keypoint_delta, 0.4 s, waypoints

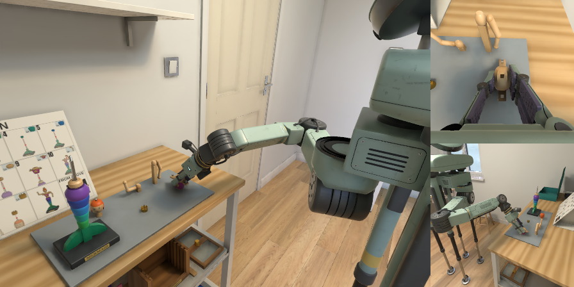R -104 453 750, -55 73 40, 60 0 80, 26. Base. Camera 498, 2 39 92, 100 -5 0

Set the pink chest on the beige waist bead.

R462407470491500434453500439 B500500500
